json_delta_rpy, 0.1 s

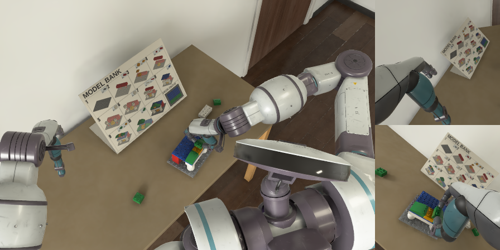R 529 84 102, 0 1 -100, 76 65 0, 13, tips 24 34 133, 26 80 136, 9 56 78. L 498 552 332, 0 1 -100, -100 0 0, 119, tips 22 14 152, 30 -130 154, 6 -130 154. Base. Camera -93 308 1240, 53 -15 -84, -28 -96 0

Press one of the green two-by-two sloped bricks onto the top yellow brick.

{"right": {"position": {"x": -0.5, "y": 0.1, "z": -1.6}, "grip": 0.00}}
